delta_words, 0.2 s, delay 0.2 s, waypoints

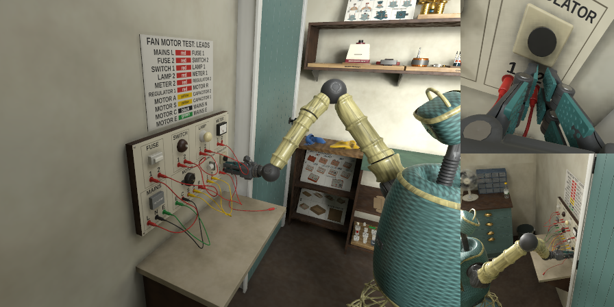R -1 540 1273, -86 11 50, 49 -11 86, 11. Base. Camera 1500, 1 34 94, 100 -2 0

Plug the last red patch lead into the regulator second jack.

R left 4 away 2 tipleft 1 open 11 B500500500
